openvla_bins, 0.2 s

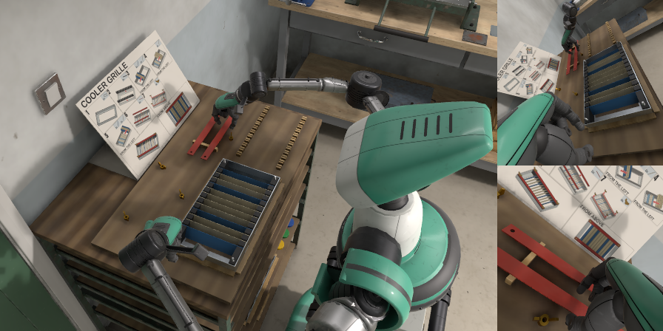R -79 -143 1487, -4 64 76, -91 -33 23, 19, tips 15 23 125, 15 70 125, 6 44 75, -10 40 66, -21 39 60. L -166 192 998, 1 62 79, -8 79 -61, 12, tips 15 -28 124, 15 -66 126, 7 -44 74, -10 -40 66, -21 -39 60. Base. Camera 1080, 1 -66 -75

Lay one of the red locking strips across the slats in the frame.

128 132 133 128 128 128 48 128 128 128 128 128 128 128 128 128 128 128 128 128 128 128 128 128 128 128 128 128 33 128 128 128 128 128 128 128 128 128 128 128 128 128 128 128 128 128 128
